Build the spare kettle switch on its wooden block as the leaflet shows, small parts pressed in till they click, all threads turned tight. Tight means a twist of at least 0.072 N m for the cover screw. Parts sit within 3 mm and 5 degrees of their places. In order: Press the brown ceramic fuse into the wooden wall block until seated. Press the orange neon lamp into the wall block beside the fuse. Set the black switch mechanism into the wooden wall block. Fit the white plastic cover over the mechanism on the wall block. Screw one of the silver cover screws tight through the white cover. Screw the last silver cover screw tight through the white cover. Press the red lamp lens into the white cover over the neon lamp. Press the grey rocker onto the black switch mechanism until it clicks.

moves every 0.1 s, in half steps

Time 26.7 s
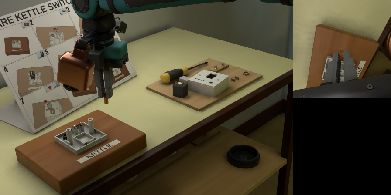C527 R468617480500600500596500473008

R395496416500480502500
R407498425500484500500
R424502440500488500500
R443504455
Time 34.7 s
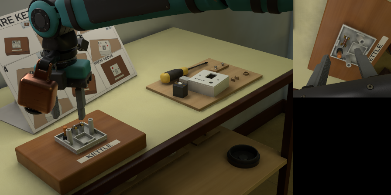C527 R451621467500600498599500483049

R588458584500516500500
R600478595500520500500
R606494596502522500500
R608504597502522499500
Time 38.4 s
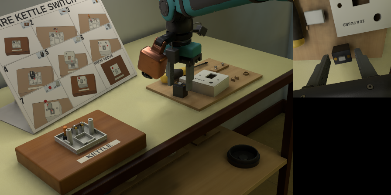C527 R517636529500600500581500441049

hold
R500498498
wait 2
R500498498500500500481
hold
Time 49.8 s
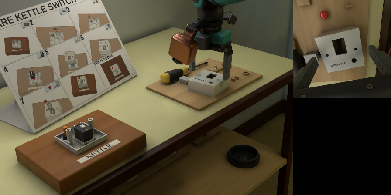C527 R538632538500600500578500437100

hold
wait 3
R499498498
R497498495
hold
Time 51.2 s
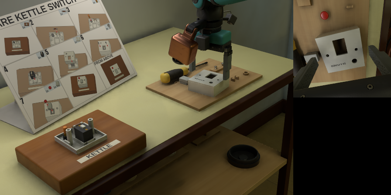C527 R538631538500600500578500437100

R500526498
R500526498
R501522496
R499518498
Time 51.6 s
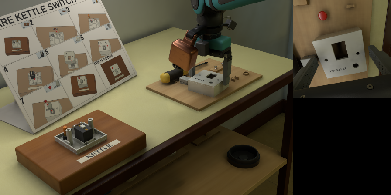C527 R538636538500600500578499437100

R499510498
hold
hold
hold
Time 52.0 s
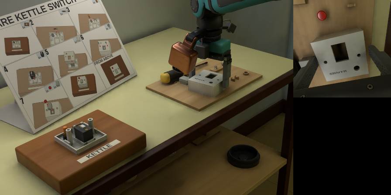C527 R538638539500600500578500437100

R500498498500500502481
hold
hold
hold
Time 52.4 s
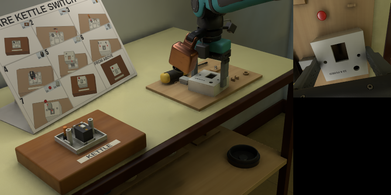C527 R538638539500600500578500437085

R501496496
R501490496502500500496
R497482495
R484470482502506500500
R465462467500512500500
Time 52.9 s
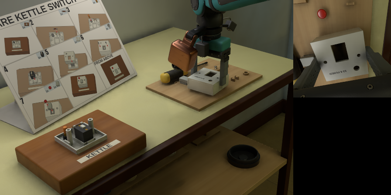C527 R537635537500600500577500436084

R447458450500526500500
R433458438500536500500
R427462430500544500500
R424464425500548500500
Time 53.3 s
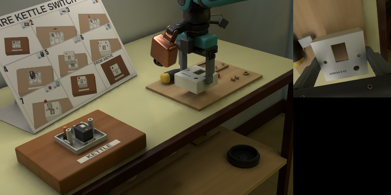C527 R527629528500600500563500423084

R422468425500550500500
R422470425500550502500
R420472424500550502500
R422472423500548502500
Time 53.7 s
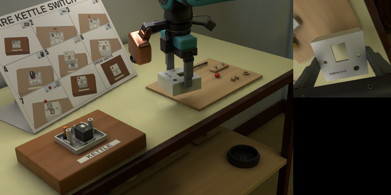C527 R514625517500600500540500408084

R420474423500548500500
R420474423500548500500
R420474424500550502500
R422474425500550502500
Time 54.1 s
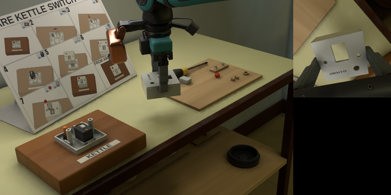C527 R501621505500600500514500401084

R422476425500550502500
R422476425500550500500
R420478424500550500500
R420478424500550502500
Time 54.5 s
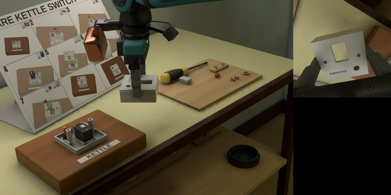C527 R490618495500600500489501401084

R420480424500550502500
R420482424500550502500
R420484423500548500500
R420486423500548500500
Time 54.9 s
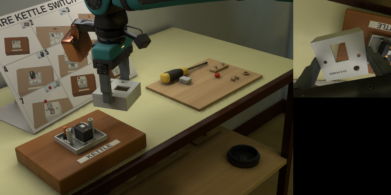C527 R476615481500600501460501408084

R420490423500548502500
R422494425500550502500
R425502428498548501500
R432508434498542500500
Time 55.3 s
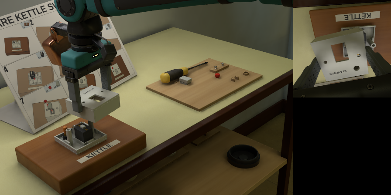C527 R464615471500600501439500420084

R445514447500532500500
R460514461500520500500
R479510476
R491504487500504502500
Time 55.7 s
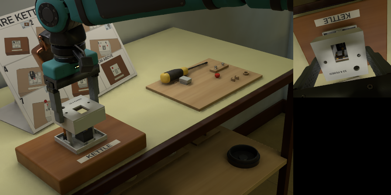C527 R457617464501600500429501430084

R499500496
hold
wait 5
R504498501
hold
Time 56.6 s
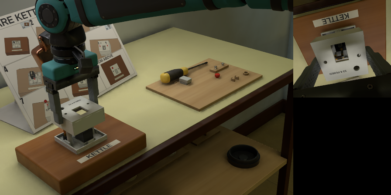C527 R456618463500600500428500430084

hold
R504496501
hold
hold
hold
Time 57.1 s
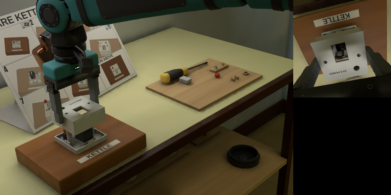C527 R457618464500600500428500430084

hold
R500502500
R500506500
R500510500500502500500
R502512500
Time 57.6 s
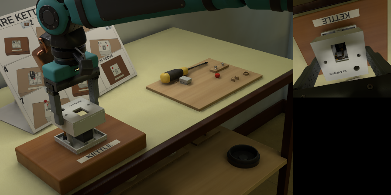C527 R456619464500600500428500430084

R502512499
R502512499500500500500
R502512499
R502512499
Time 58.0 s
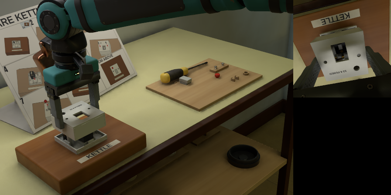C527 R456621464500600500428500431084

R502510500
R502510500
R502510500
R502512500
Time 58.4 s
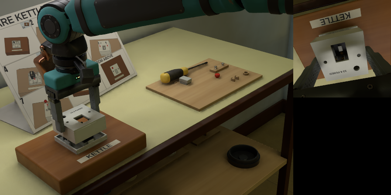C527 R456623464500600500428500431084

R502512499
R502512499
R502508499
R502506500
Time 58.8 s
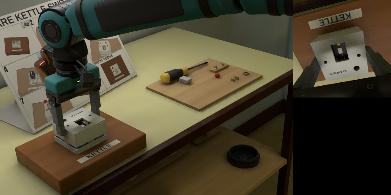C527 R456625464500600500428500431084

R502504500
R502504500
R502504499
R502506499
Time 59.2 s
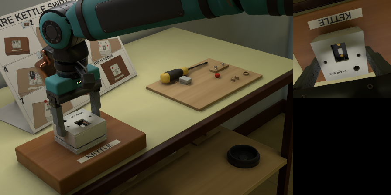C527 R457626464499600500428499431084

R502498499
hold
hold
hold
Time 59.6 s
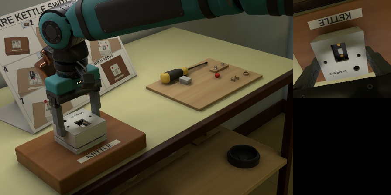C527 R457626464500600500428500431084

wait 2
R500498500
hold
R499498498
R501498496
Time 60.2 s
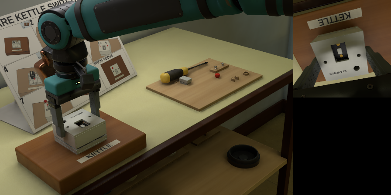C527 R456626464500600500428500431084

R503498497
R505498497
R506498500
R506498501
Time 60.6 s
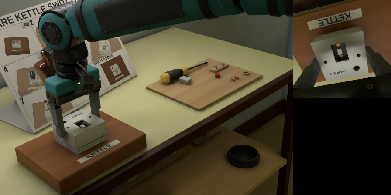C527 R456626464499600501428500431084

R505498503
R501498502
R500498502
R498498500
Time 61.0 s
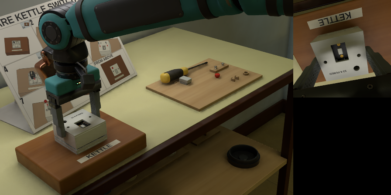C527 R456626464500600500428500431084

hold
R502500499
R504502499
R504504499
